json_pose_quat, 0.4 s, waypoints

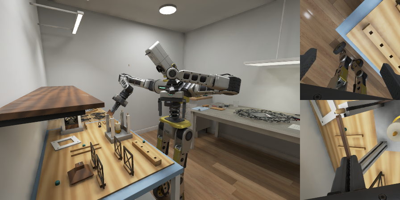R 482 -130 234, 64 0 -76, -76 0 -64, 3. L 327 351 291, 0 0 -100, 56 -83 0, 110. Base. Camera 790 860 486, -54 -83 -17, -84 55 -1
{"right": {"position": [0.482, -0.130, 0.234], "rotation": [0.243, -0.666, 0.662, -0.243], "gripper": 0.003}, "left": {"position": [0.327, 0.351, 0.291], "rotation": [0.001, -0.955, -0.296, 0.001], "gripper": 0.110}, "base": [0.000, 0.000, 0.000]}

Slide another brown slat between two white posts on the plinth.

{"right": {"position": [0.483, -0.129, 0.221], "rotation": [0.230, -0.667, 0.669, -0.233], "gripper": 0.000}}
